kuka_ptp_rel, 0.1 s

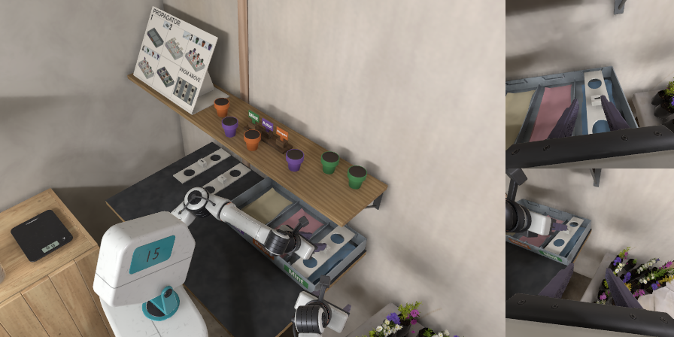R joints 140 70 -102 116 -78 73 28, 483 -251 1059, 65 28 -71, 39 -92 -1, 77. L joints 116 2 -97 78 -113 84 85, 627 -21 994, 76 11 -64, 15 -99 0, 54. Torso joints 194. Base. Camera -77 -660 2153, 43 61 -66, 82 -57 -1

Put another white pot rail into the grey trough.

L: PTP_REL {A1 0.35, A2 2.36, A3 0.10, A4 2.96, A5 -0.03, A6 0.36, A7 0.48}
